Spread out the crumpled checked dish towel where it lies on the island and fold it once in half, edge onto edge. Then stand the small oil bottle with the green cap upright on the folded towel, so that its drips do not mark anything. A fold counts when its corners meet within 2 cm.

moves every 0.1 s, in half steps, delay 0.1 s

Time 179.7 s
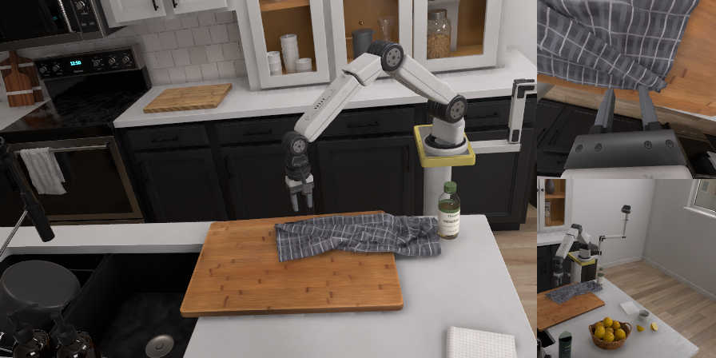C529 R496674519499600493408496461031

R542494473507400503500
R537494475507410503500
R532494478506424502500
R523496483504444501500
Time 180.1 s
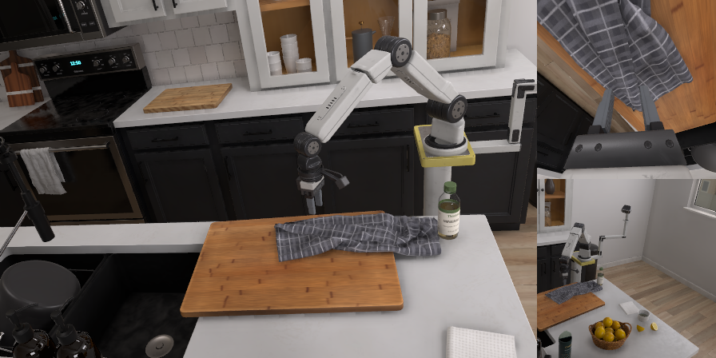C529 R506673513500600499463499407034

R514496490502462501500
R508498495500480500500
R503500499
hold
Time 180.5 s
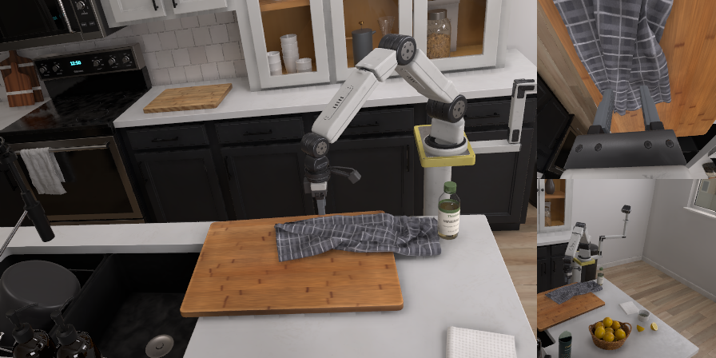C529 R509672511500600500486500401034

hold
R512502496
R524506492
R541508488
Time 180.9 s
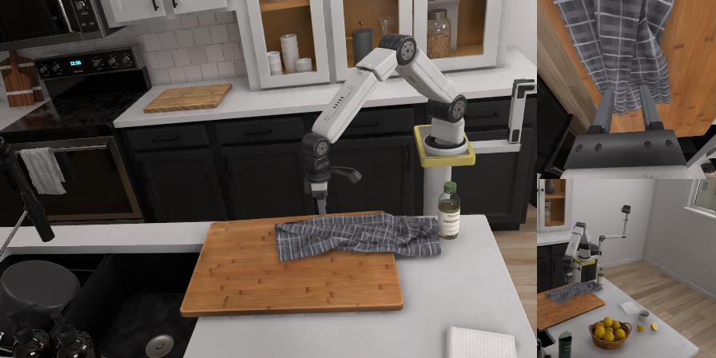C529 R509672511500600500486500401034

R553510484
R559512479
R556512482
R544508486
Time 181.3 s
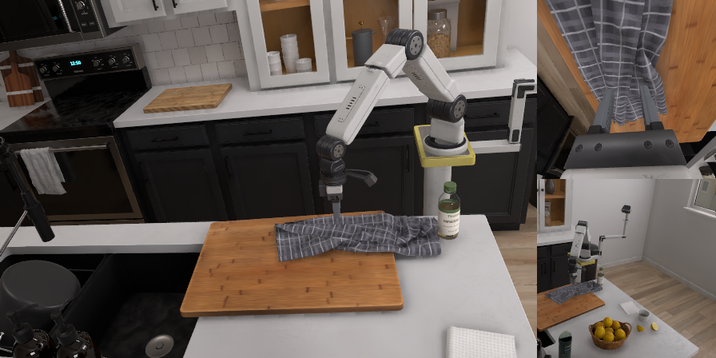C529 R520674507500600500486500401034

R529506492
R514502497
hold
hold
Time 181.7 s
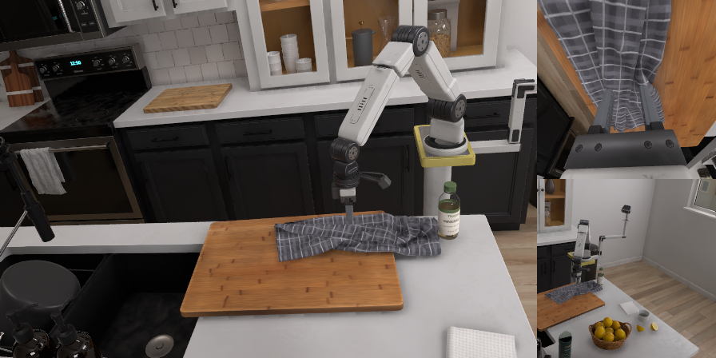C529 R527676505500600500486500401034

hold
R514500497500498500505
R533500493500496500517
R555498489500492500500
R573496487500488500512
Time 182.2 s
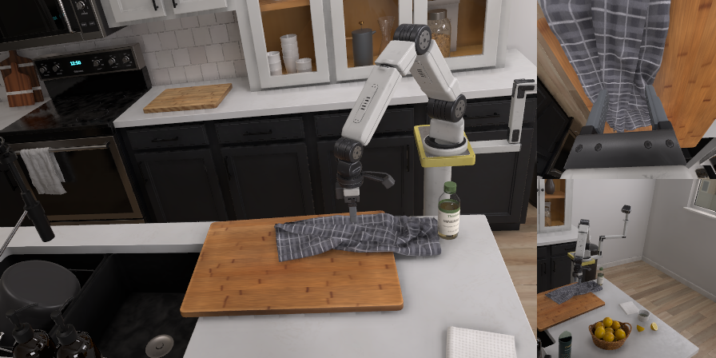C529 R531676504500600500488500401051

R582496486500486500500
R576496486500486500505
R559496490500490500500
R539498493500494500500
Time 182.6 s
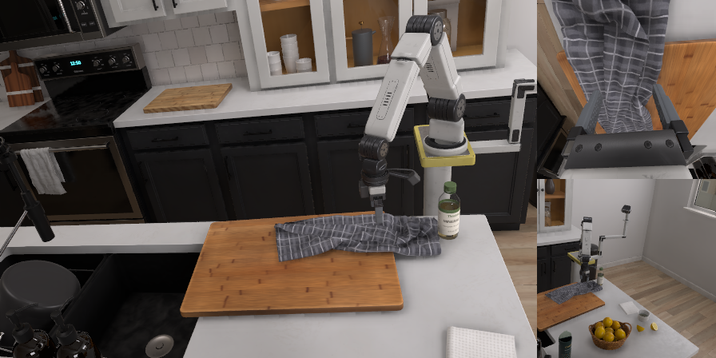C529 R547675501500600500498500400068

R520500497
hold
hold
hold
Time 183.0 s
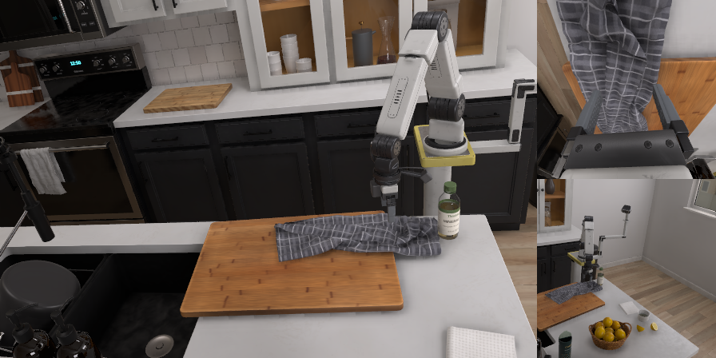C529 R551675501500600500500500400068

R513504500
R527510502
R542516501
R551520500
R547518500
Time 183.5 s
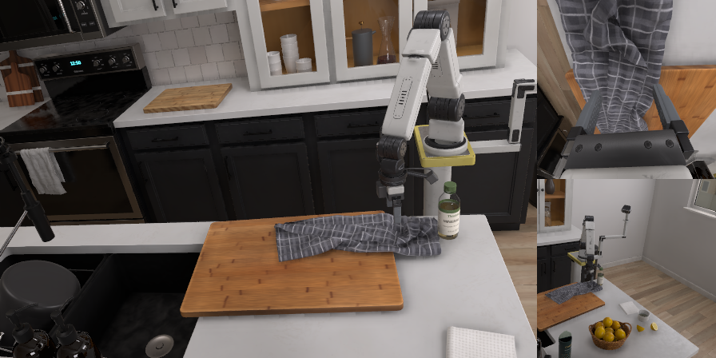C529 R558677501500600500499500400068

R533514502
R516506502
R504502500
hold
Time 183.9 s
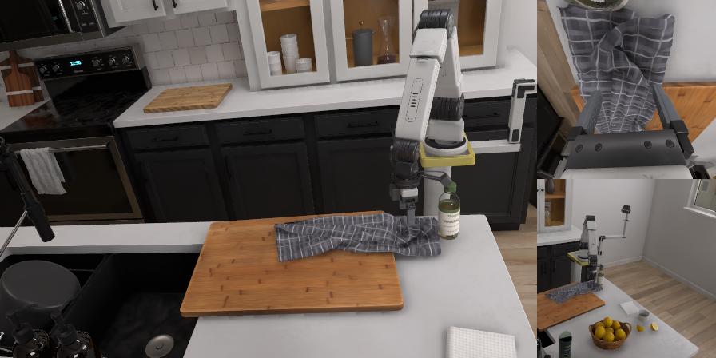C529 R564679501500600500500500400068

hold
R501500503501508498500
R503502503501520496496
R506506507500534496500
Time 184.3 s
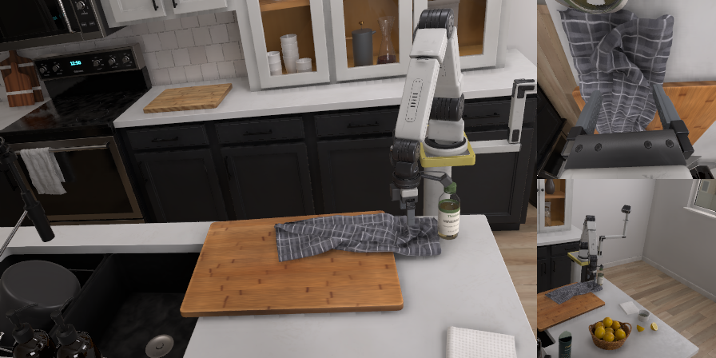C529 R564680501501600500495500400067

R507510509500546496495
R508510512500556494500
R510512514503562493496
R510512514503566493500
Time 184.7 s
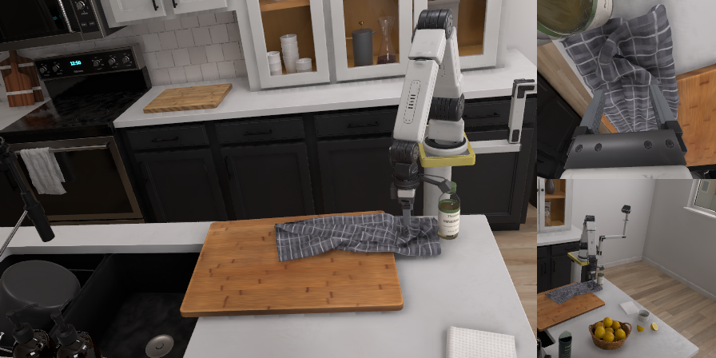C529 R566682504505600499455502411055

R510512512501566492496
R508512512501566492500
R508512512501566492496
R509514510500562494500
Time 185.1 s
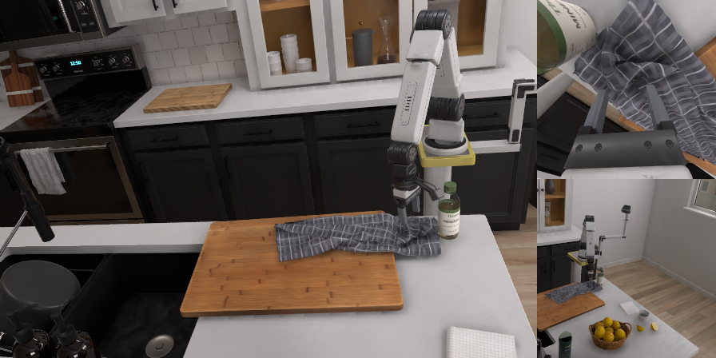C529 R568684506510599497422506438047

R506514507500556494500
R504516506502544494500
R504520508501528496500
R504530506501514498500
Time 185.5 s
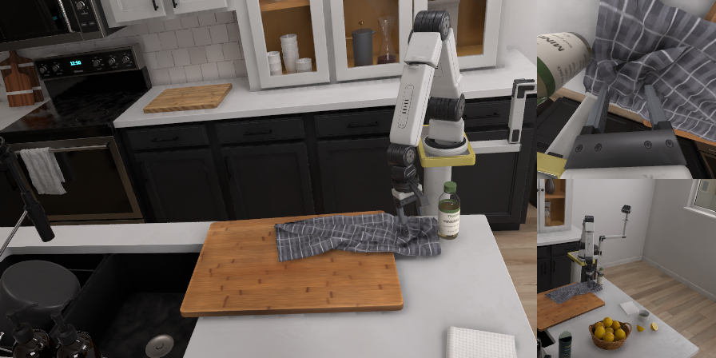C529 R569688508512599493405510471047

R503538503
R502536501
R500530500499498502482
R500518500499496502500
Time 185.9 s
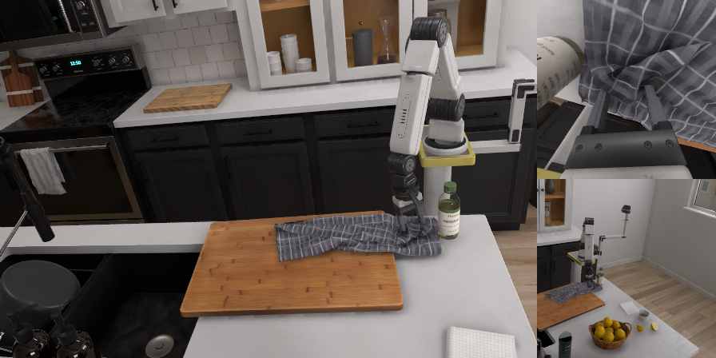C529 R570695508512599493404510474046

R500506500500496500490
R500500500500500500490
R500500500500502500490
R500500500500500500490
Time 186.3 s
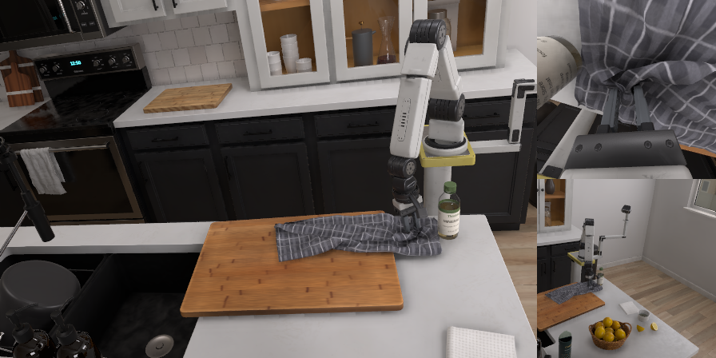C529 R570696508512599493404510473017

R500500500500498500492
hold
R500500500500502500495
R500500500500500500500
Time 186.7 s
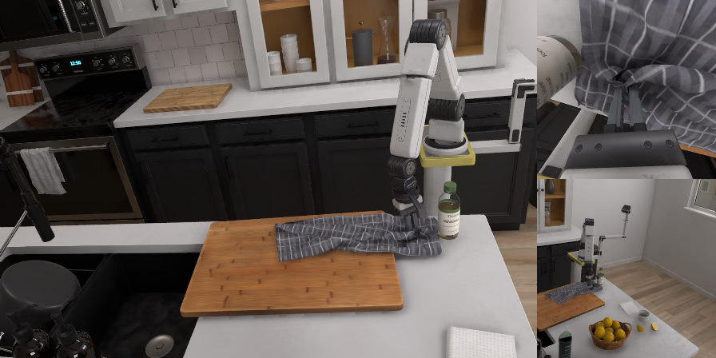C529 R570696508512599493404510473003

hold
R500500500500500500500
R500498500500504500500
R497488501501506498500
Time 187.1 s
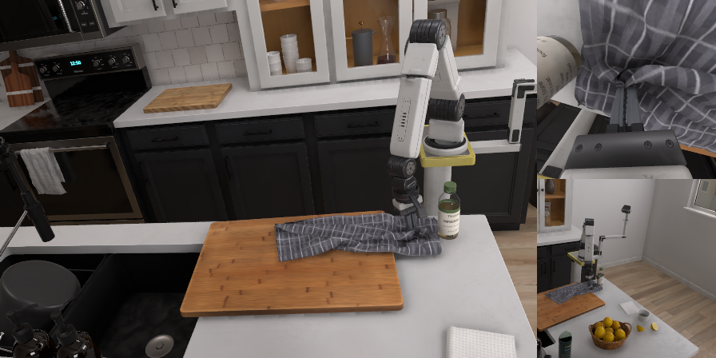C529 R570696508512599493404510473003

R497476503501508498500
R495462502501510498500
R492452504500514496500
R490448503500516496500
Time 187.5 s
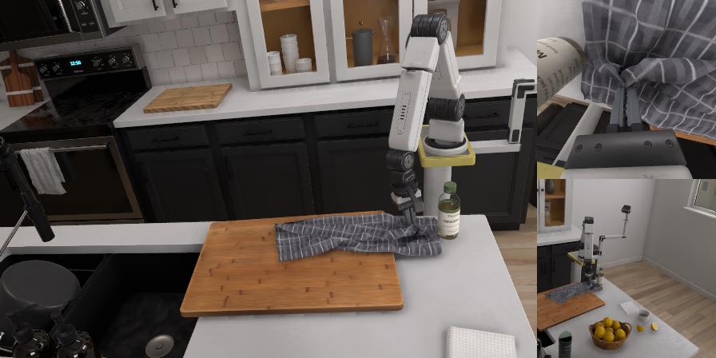C529 R568689509513599492402512481003

R490450503501516496500
R493460502501512496500
R496472500501508498500
R496486500
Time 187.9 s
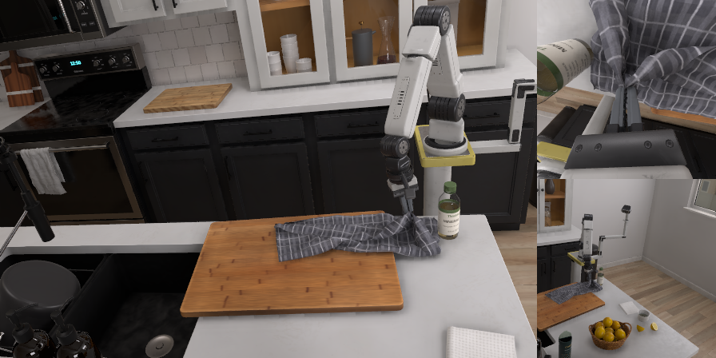C529 R567680509515599491401514490003

hold
R500500500
hold
R502500501499502497500
R504498501500508496500
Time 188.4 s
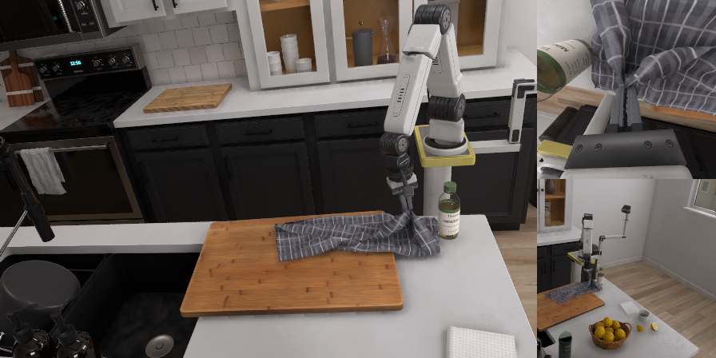C529 R567680509515598491401515491003

R509496505501516492500
R514496509500528487500
R519496511500540483500
R525498514501548479500
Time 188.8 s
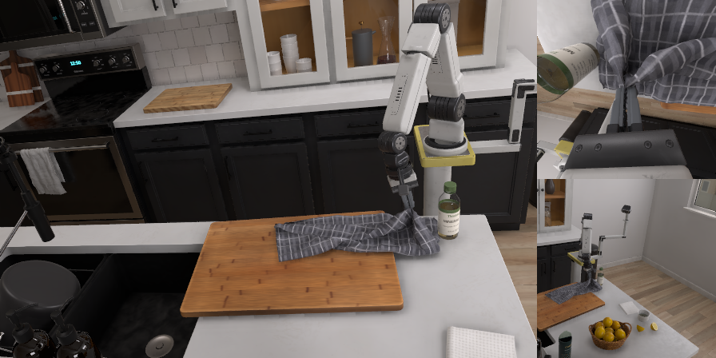C529 R570679511522597488403523510003

R527502514501554475500
R535514515502556471500
R541524515506554468500
R537530514507546470500
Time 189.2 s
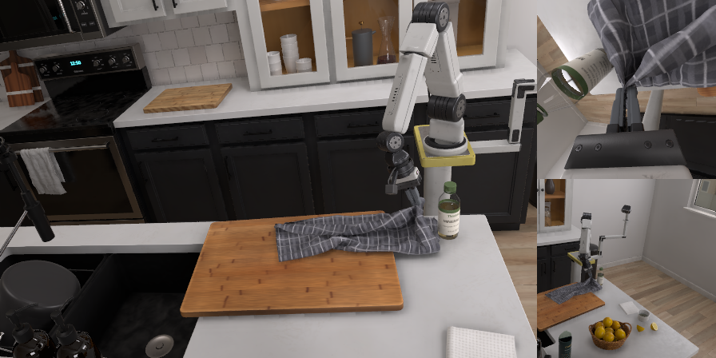C529 R577681514534591478422541547003

R533532510505538476500
R523526507502530484500
R516516504502520488500
R507508503
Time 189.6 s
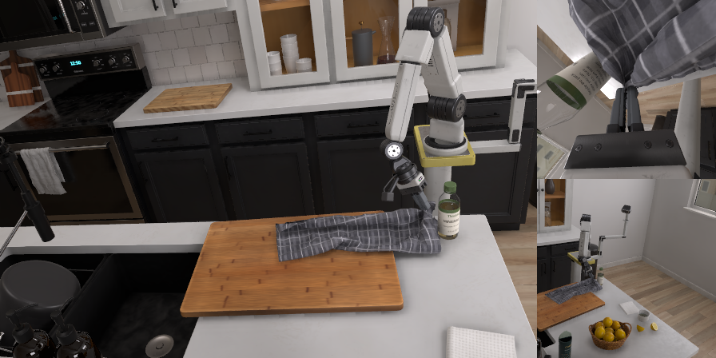C529 R582687516541587472441549564003

R502502501501502498500
hold
hold
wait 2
R500512500
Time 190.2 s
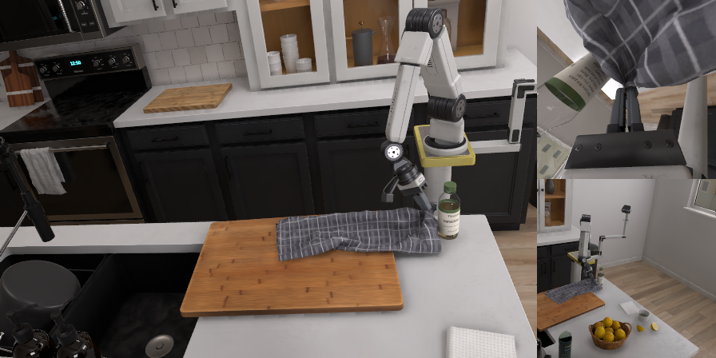C529 R582687516541587472442549565003

R501524498
R501532498
R501532498
R502530501
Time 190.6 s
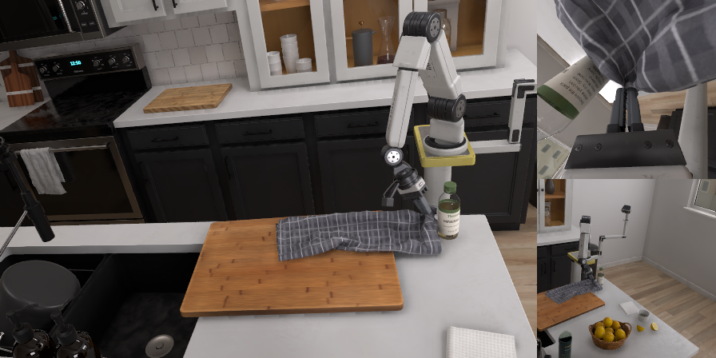C529 R582691516542587472442549565003

R502524501
R500514500
hold
hold
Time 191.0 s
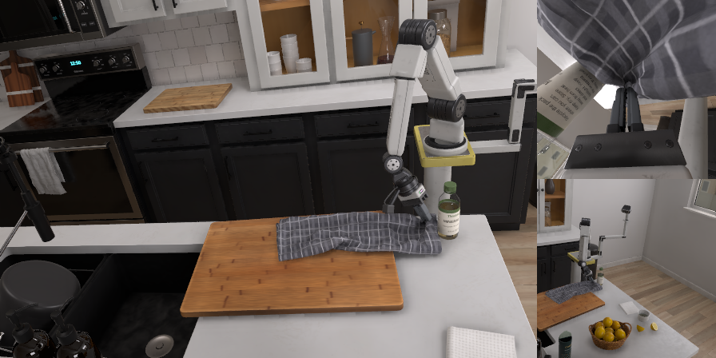C529 R583696516541587472441549565003

R500500500
R500500500500500500514
hold
R500496500500500500503
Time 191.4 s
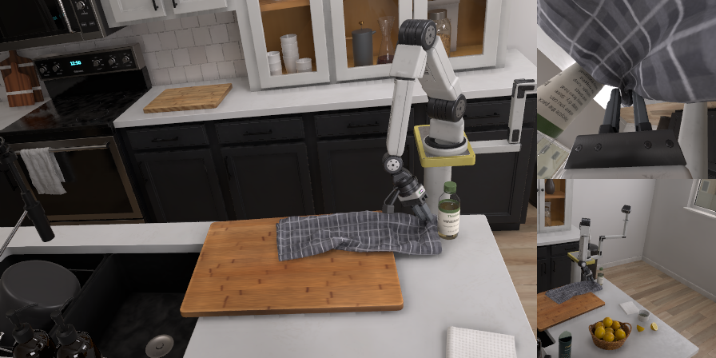C529 R582696516541587472441549565017

R497486503
R492476505500500500504
R485462507503500503500
R476450508507500509508
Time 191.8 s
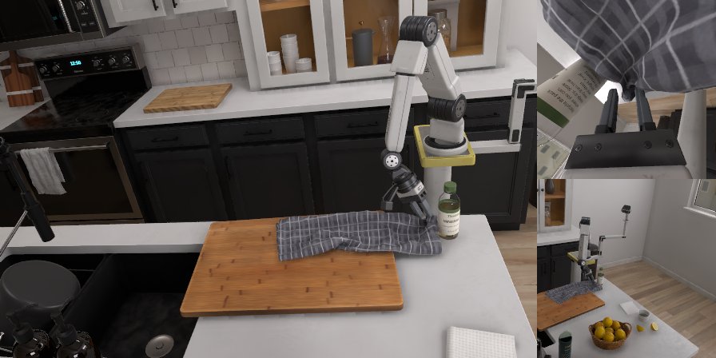C529 R581691517541587473441548565023

R468446505512500519500
R466452500516500525503
R473464498515500523500
R482476497511500517500
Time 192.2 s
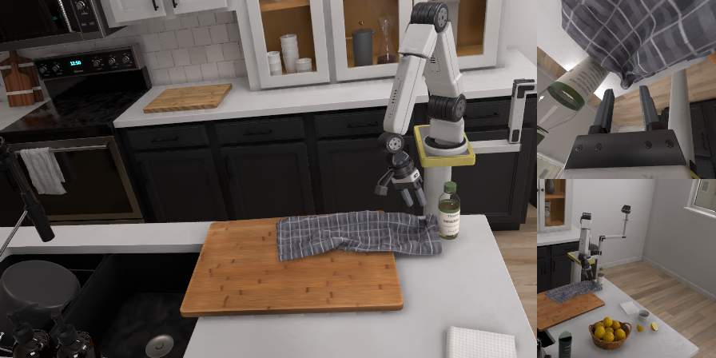C529 R574681517527595482435532569034

R492488499
R498496499503500503500
hold
R500500500
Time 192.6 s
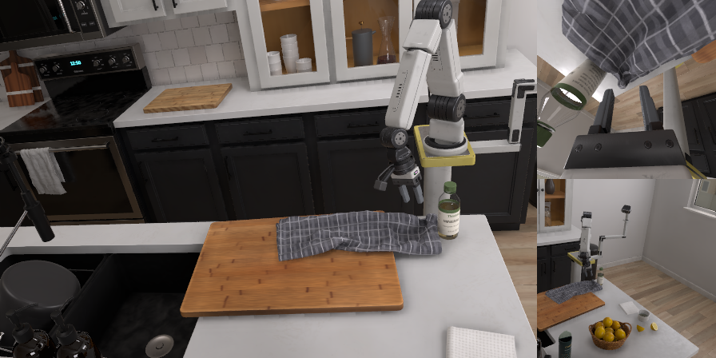C529 R573680517523596485434527570034

R497500501500502500504
R489498500502510501500
R477496498506522502509
R463494497511538506500
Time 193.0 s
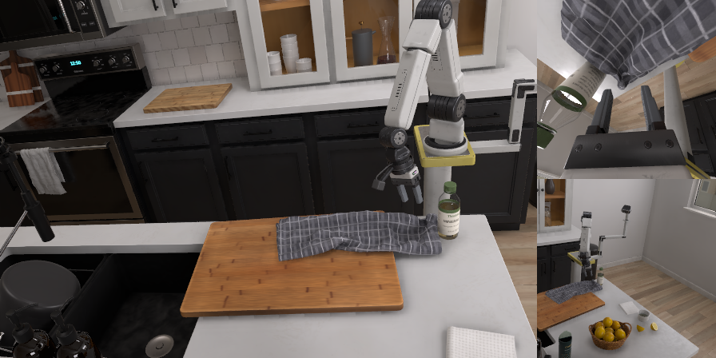C529 R571679517521597485439525575046

R450494496515550510511
R440492495517560511500
R434490494519564511508
R436490495517562511500
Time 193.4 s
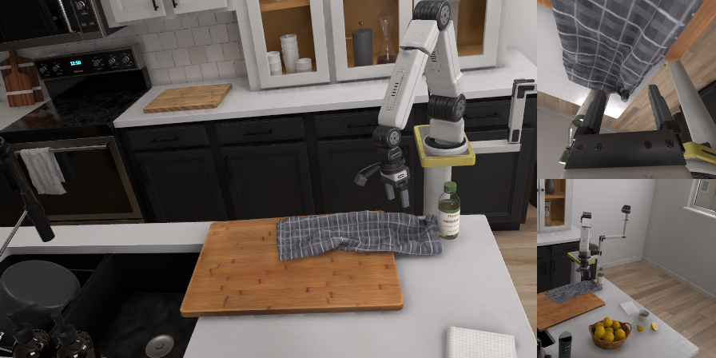C529 R560678516510599490469513594064

R444492496515556510503
R458492497512544507500
R471496498509530505500
R485498499505516504500
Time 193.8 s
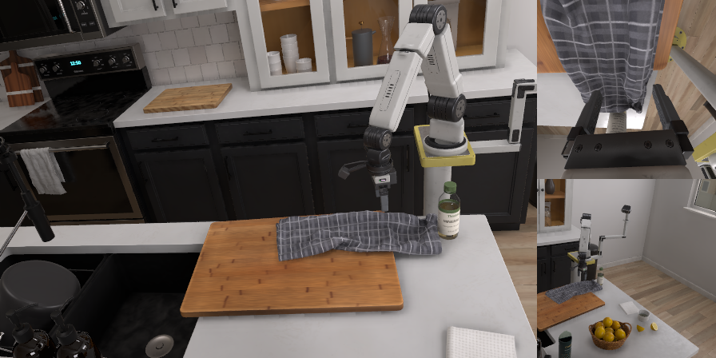C529 R550676515501600498504502600068

hold
R500500500500502500500
hold
hold
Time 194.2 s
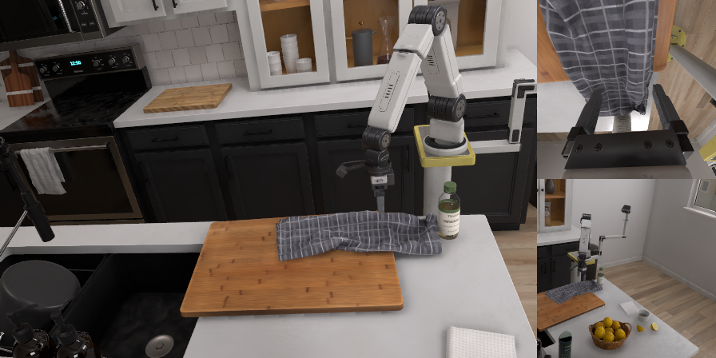C529 R548676515500600500509500600068

R487502500
R472504500
R452508501
R438510500
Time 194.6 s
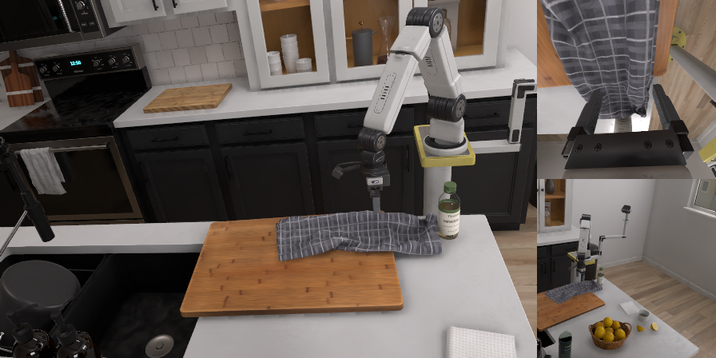C529 R543677515500600499509500600068

R442510502
R459508502
R477504500
hold
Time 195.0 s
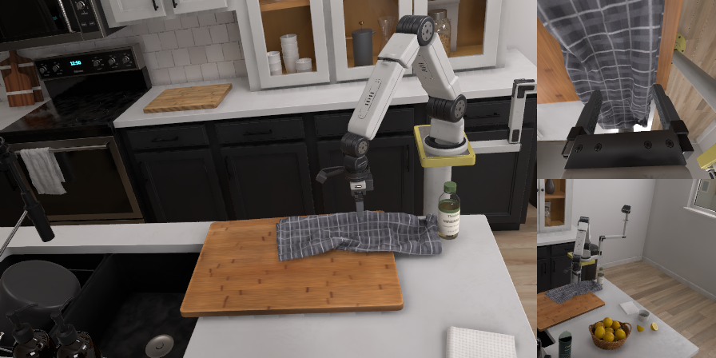C529 R533678515500600499509500600068

hold
hold
R486500503500498500500
R467500507500496500500
R446498514500494500500
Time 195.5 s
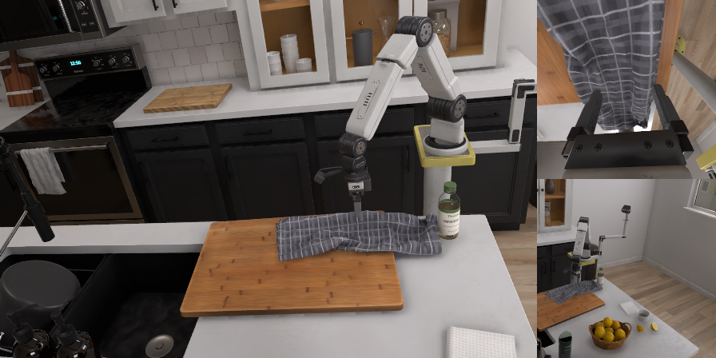C529 R532678516500600500509500600068

R427498518500492500500
R411498520500490500500
R402498523500490500500
R397498525502490501500
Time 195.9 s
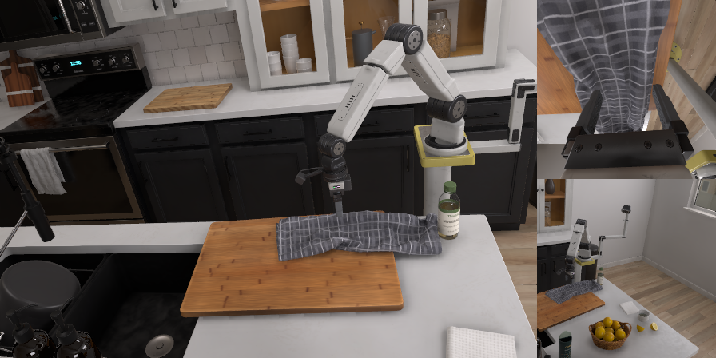C529 R517678519500600499503501600068

R397498524502488501500
R407498521500490500500
R423498518499492502500
R441498514499494502500
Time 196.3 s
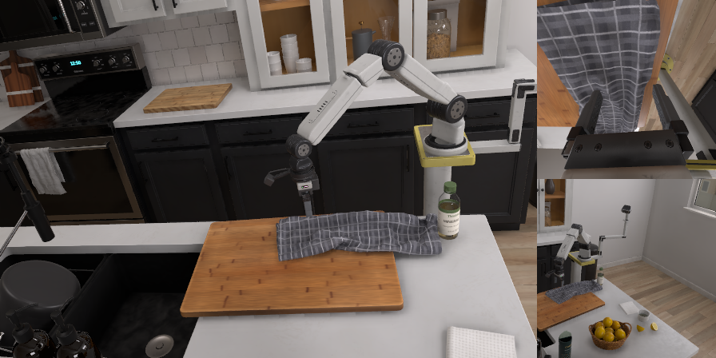C529 R496677524501600500495500600068

R460498509500496500500
R482500504500498500500
hold
hold
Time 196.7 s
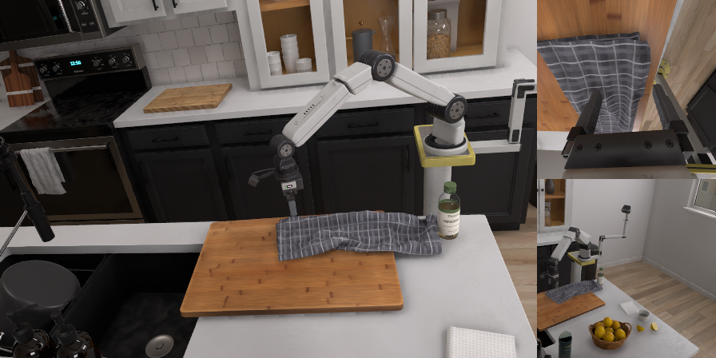C529 R487677526500600500492500600068

hold
R488504504
R472510507
R459518512
R452520514
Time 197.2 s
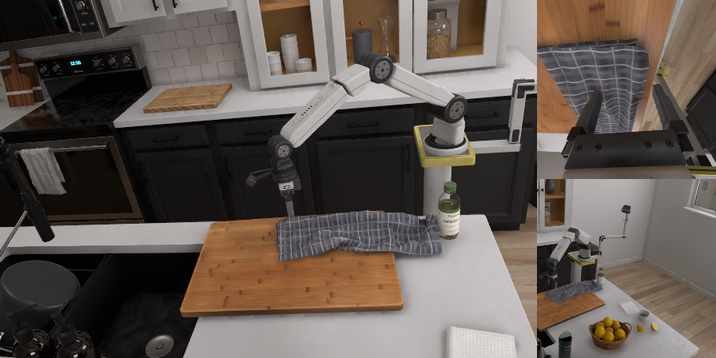C529 R483679527500600500492500600068

R457518512
R469514508
R483508504
hold
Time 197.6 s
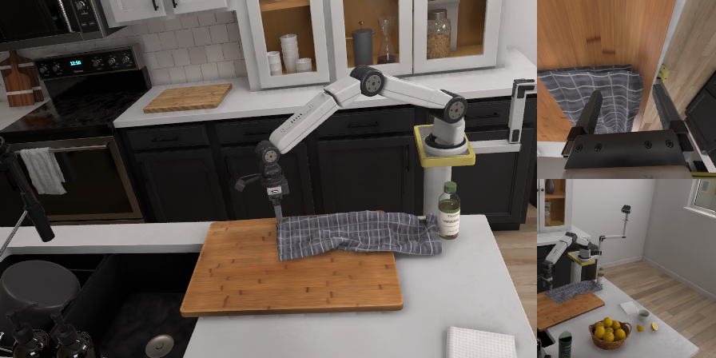C529 R476682529500600500492500600068

hold
hold
R511496487
R524492475500502500493
R543486459500504500500
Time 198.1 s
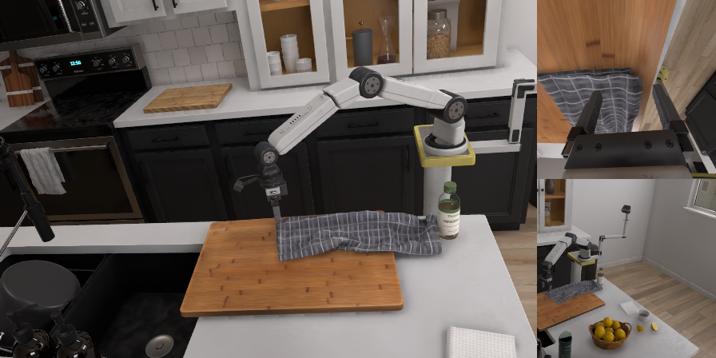C529 R476682528500600500492500600067

R556484446500504500493
R568484432500506500500
R577486426500506500500
R581492426500506500500
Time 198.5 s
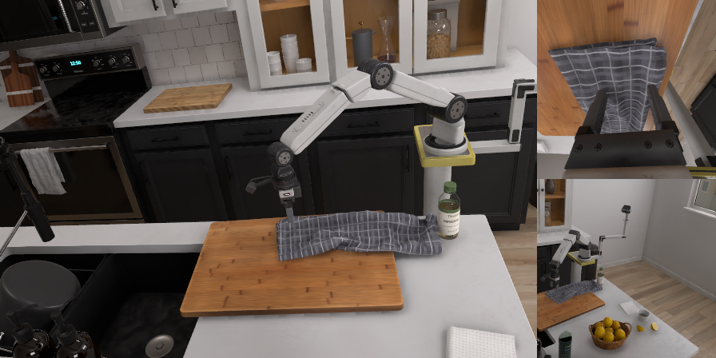C529 R487679518500600500495500600054

R582500428500504500497
R576506434500504500500
R564506443
R548504458498502499500
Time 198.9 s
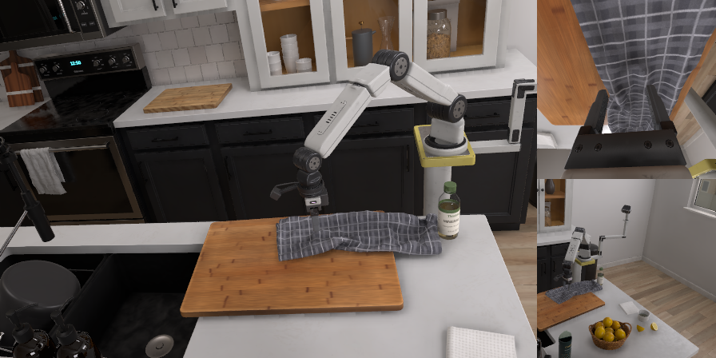C529 R506679501500600500499500600051

R531504473498502499500
R516502487
hold
hold
